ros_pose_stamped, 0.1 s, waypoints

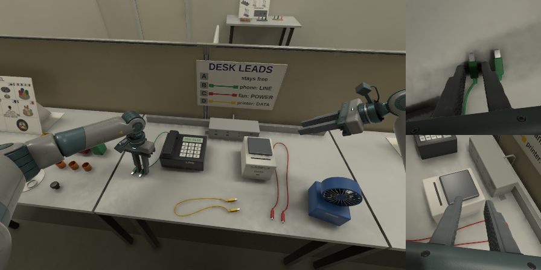R 649 -307 262, 33 63 -71, 88 -47 0, 36. L 551 330 17, -18 4 -98, 19 98 0, 27. Base. Camera 133 9 719, 69 8 -72, 11 -99 0
right_pose: {position: {x: 0.6486, y: -0.3069, z: 0.2616}, orientation: {x: -0.791, y: -0.477, z: -0.327, w: 0.199}}
right_gripper: {position: 0.0358}
left_pose: {position: {x: 0.5511, y: 0.3299, z: 0.0172}, orientation: {x: -0.096, y: -0.991, z: -0.009, w: 0.090}}
left_gripper: {position: 0.0270}
base: {forward: 0.0000, left: 0.0000, turn_left: 0.000}

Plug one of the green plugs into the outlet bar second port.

right_pose: {position: {x: 0.6485, y: -0.3075, z: 0.2620}, orientation: {x: -0.791, y: -0.477, z: -0.327, w: 0.199}}
left_pose: {position: {x: 0.5511, y: 0.3299, z: 0.0171}, orientation: {x: -0.092, y: -0.992, z: -0.009, w: 0.087}}
left_gripper: {position: 0.0000}
base: {forward: 0.0005, left: 0.0005, turn_left: 0.000}
